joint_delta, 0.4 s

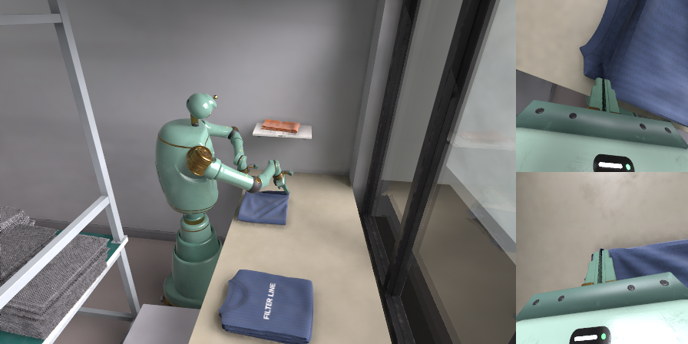R joints 61 0 -70 62 52 -90 -74, 592 8 859, 46 -3 -89, -31 -94 -13, 3. L joints 75 33 -106 123 74 -94 -65, 360 101 858, 24 -2 -97, -21 -98 -3, 3. Torso joints 362. Base. Camera 6 -1559 1877, 22 86 -47, 97 -24 1

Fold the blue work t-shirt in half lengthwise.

R509448490404488525487497 L479534511480488563453503 B500500500
